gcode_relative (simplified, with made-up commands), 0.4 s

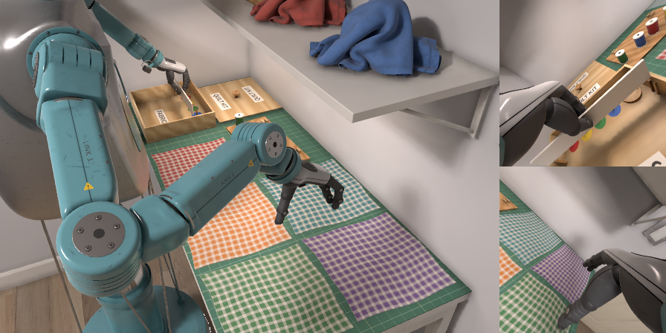R 383 -403 1030, 0 0 -100, 100 0 0, 96, tips 15 -12 123, 21 106 124, 4 106 125. L 381 496 897, 9 0 -100, -100 4 -9, 0, tips 16 -38 124, 20 -52 126, 5 -53 125. Base. Camera 53 -920 1587, 31 74 -59, 91 -41 -4

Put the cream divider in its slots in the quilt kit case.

T2 G91 G1 X-0.8 Y-0.2 Z-10.2 A-0.1 B-0.2 C-0.5 S0.0
